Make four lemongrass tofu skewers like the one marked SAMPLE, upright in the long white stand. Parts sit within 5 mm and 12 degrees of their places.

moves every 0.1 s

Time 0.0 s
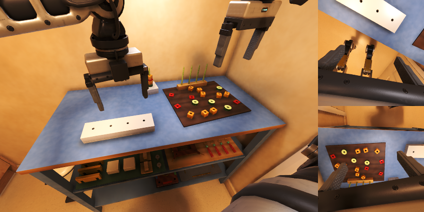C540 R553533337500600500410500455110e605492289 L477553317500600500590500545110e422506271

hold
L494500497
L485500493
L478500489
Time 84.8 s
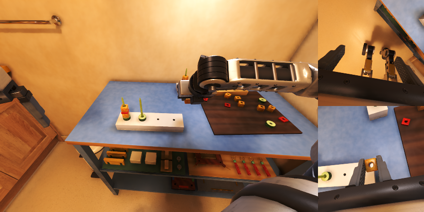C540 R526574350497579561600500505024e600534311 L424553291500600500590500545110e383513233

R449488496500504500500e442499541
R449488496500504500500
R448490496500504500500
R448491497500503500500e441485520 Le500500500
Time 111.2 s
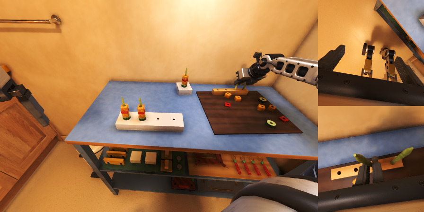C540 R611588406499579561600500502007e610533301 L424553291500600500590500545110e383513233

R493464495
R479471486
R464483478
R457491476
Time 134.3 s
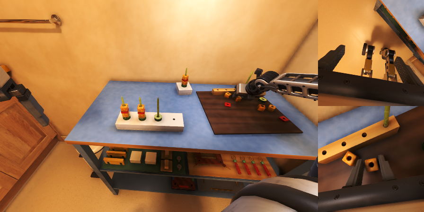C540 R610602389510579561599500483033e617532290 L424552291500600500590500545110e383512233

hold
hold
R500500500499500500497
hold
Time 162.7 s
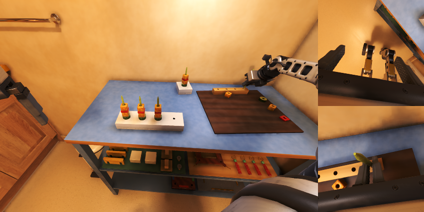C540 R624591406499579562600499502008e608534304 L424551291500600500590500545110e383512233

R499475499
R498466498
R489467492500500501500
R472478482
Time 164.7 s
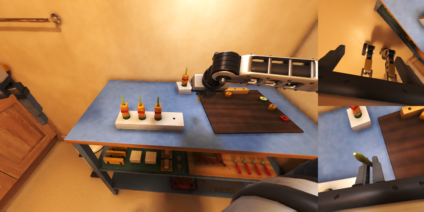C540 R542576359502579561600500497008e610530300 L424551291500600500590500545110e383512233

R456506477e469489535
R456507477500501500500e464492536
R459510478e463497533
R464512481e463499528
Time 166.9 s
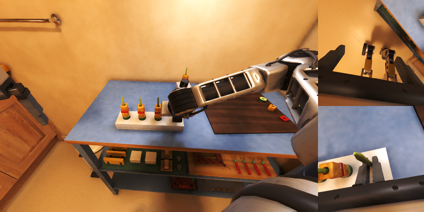C540 R517593346503579562600500495008e586532322 L424552291500600500590500545110e383512233

R500507500
hold
hold
R500501500500500500538
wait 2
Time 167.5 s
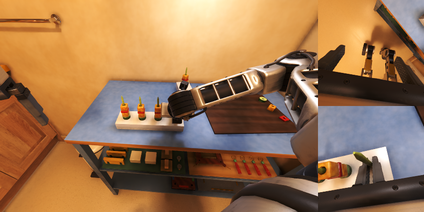C540 R517594346503578562600500495008e585533322 L424552291500600500590500545110e383512233

hold
hold
hold
hold
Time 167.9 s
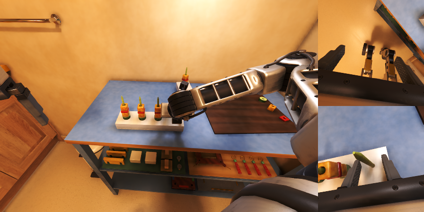C540 R517594346503579562600500495046e585533322 L424552291500600500590500545110e383512233

hold
R500497495498500500500
R500493487494500500500
R499490478490500501500
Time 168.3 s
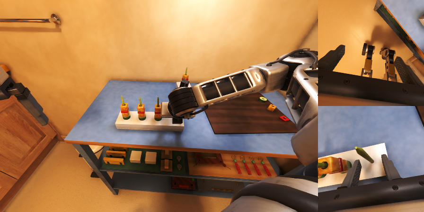C540 R517592342503582557600500495046e586532322 L424552291500600500590500545110e383512233

R499488470487500501500e502489499 Le500500499
R510489477490500500500
R531495495497500500500
R545501510502500500500
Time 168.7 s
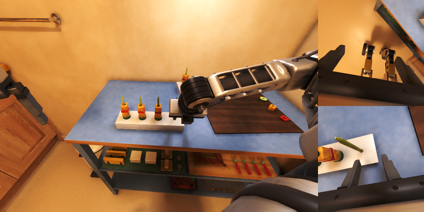C540 R526588336502588548600500495046e594529317 L424551291500600500590500545110e383512233

R549504516505500500500
R548505518507500499500
R547505519507500499500
R547504520507500499500
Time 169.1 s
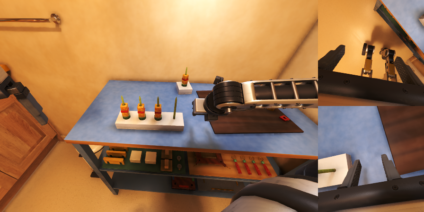C540 R547590345502583556600500496046e613532297 L424551291500600500590500545110e383512233

R547502520506500500500
R547501520504500500500
R547500520503500500500e513503460
R547499520503500500500e509505466
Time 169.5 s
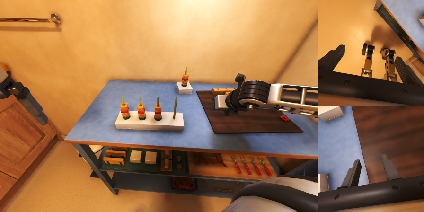C540 R568591354502579561600500496046e622533277 L424551291500600500590500545110e383512233

R546499520503500500500
R546500520503500499500
R546500520503500499500
R547500520503500500500
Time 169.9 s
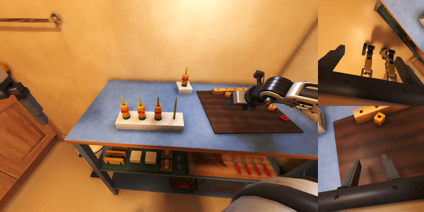C540 R589591363503576565600500496046e624533267 L424551291500600500590500545110e383512233

R546499521e501500494
R546498521e500501500
R546497521e500498505
R545496520499500499500e499497509
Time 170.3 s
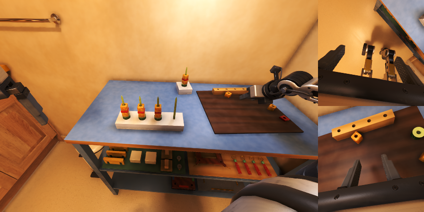C540 R610590372502576565600500496046e624532267 L424551291500600500590500545110e383512233

R545496520497500499500e498500514
R545496521497500500500e496502520
R546499521497500500500e495502523
R545503520
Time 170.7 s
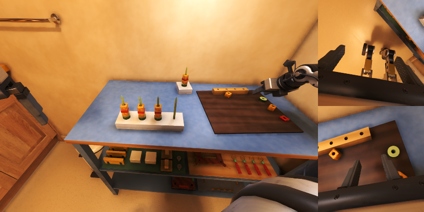C540 R630589382502578562600501496046e622533275 L424551291500600500590500545110e383512233

R542507519498500500500
R535510516
R523514511500501499500
R513512505
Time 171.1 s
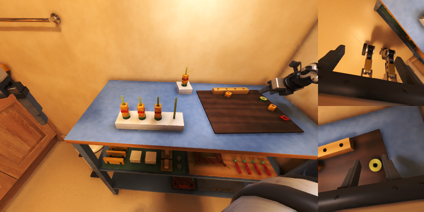C540 R643593388502579561600500496046e618533287 L424551291500600500590500545110e383512233

R506506501
hold
R500500500
hold
R500505500500500500495
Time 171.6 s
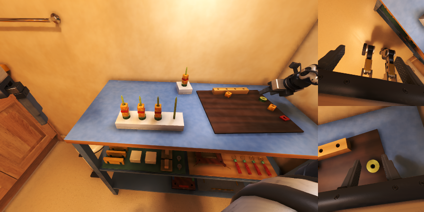C540 R644594388503579561600500495043e617533289 L424551291500600500590500545110e383512233

R499514500
R500518500
R500518500
R500513499
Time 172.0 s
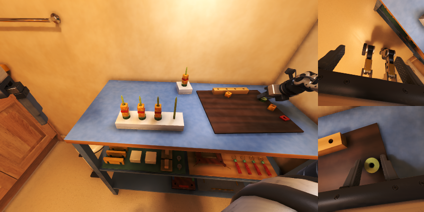C540 R643602388503579561600500495041e616533291 L424551291500600500590500545110e383512233

R500506500
hold
R500500500
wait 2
R500500500500500500497
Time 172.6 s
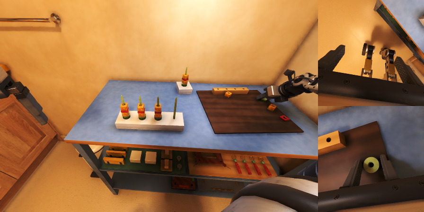C540 R644603388503579561600500495041e615534292 L424551291500600500590500545110e383512233

R500500500500500500496
hold
R500500500500500500497
hold
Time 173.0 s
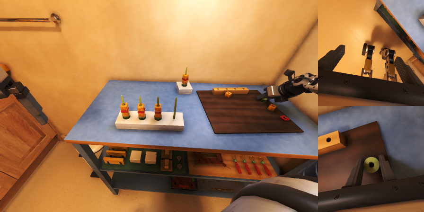C540 R644603388503579561600500495034e615534292 L424551291500600500590500545110e383512233

R500500500500500500497
R499498500
R495489499
R489479497500500500496
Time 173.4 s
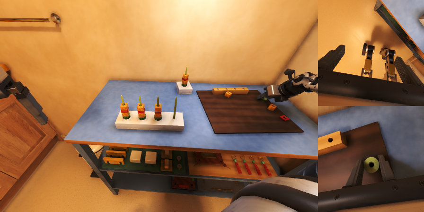C540 R643601388503579561600500495033e616533290 L424551291500600500590500545110e383512233

R477472492500500500509
R466469489
R460471487e509500473
R456475486e507501478
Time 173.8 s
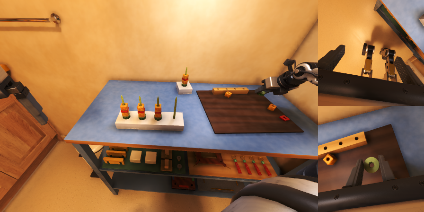C540 R629588383503579561600500495033e621532279 L424551291500600500590500545110e383512233

R453479486e504502483
R451482486
R450484487
R450486487
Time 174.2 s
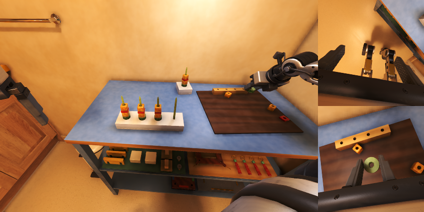C540 R608579377503579561600500495033e623533273 L424552291500600500590500545110e383512233

R449487487
R449487488
R449488488
R448489488
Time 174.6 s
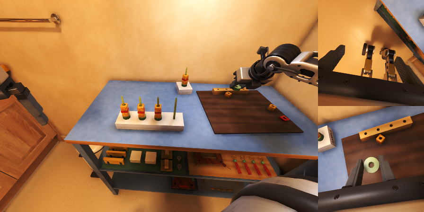C540 R585573371503579561600500495033e622532276 L424552291500600500590500545110e383512233

R449490487
R449491486
R450491484
R450492483
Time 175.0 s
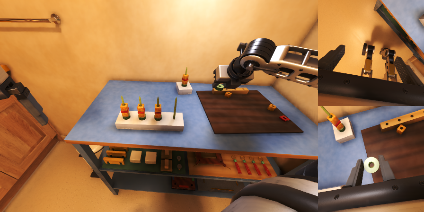C540 R562569365503579561600500495033e618531287 L424552291500600500590500545110e383512233

R450492481
R451493479
R451494479e474495537 Le500500500
R451495479e468492539
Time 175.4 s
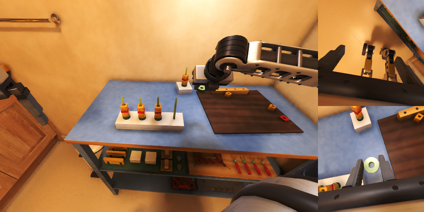C540 R540566355503579561600500495033e608530303 L424551291500600500590500545110e383512233

R452496480
R455498482
R463499486
R474500491
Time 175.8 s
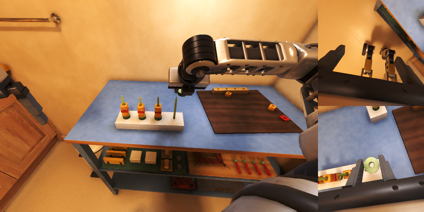C540 R521564347503579561600499495033e591527318 L424551291500600500590500545110e383512233

R487500496
R496500499
hold
hold
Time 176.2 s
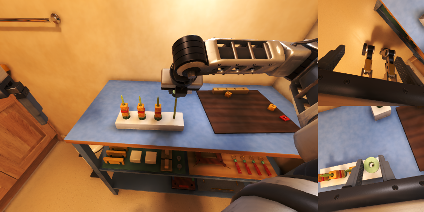C540 R517564346503579561600500495033e587526321 L424551291500600500590500545110e383512233

R500507501
R500515501
R501524500
R500531500
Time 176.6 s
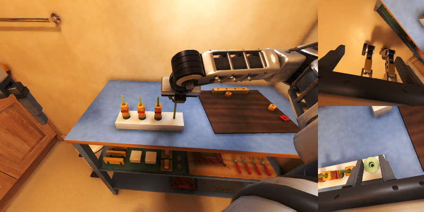C540 R518572346503579561600500495033e588529321 L424551291500600500590500545110e383512233

R500537500e499511500
R500539500
R500537500
R500534499
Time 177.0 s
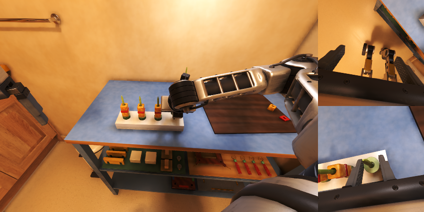C540 R518589347503579561600500495033e587535321 L424551291500600500590500545110e383512233

R500526499
R500517500
R500508500
hold
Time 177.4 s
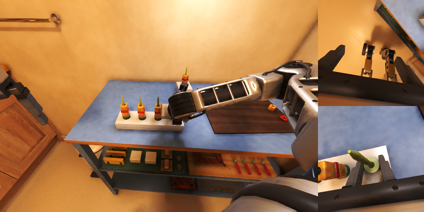C540 R518596346503579561600500495033e587539321 L424551291500600500590500545110e383512233

hold
hold
R500499500500500500513
hold
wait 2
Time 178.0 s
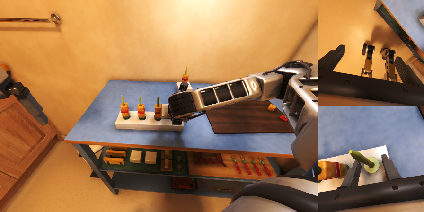C540 R518596346503579561600500495046e587539321 L424551291500600500590500545110e383512233

R500497496498500500500
R499490487495500500500
R499482478491500501500
R498477471486500501500
